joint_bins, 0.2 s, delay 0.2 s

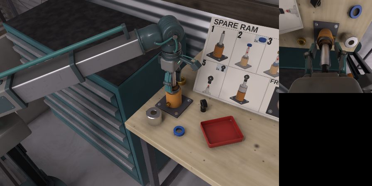R joints -54 99 184 184 0 -99 -133, 529 662 993, 0 0 -100, 13 -99 0, 55. Torso joints 597. Base. Camera 960 117 1646, -54 47 -70, 74 66 -13

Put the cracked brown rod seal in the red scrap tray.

128 128 128 128 128 128 128 39 128 128 128 128
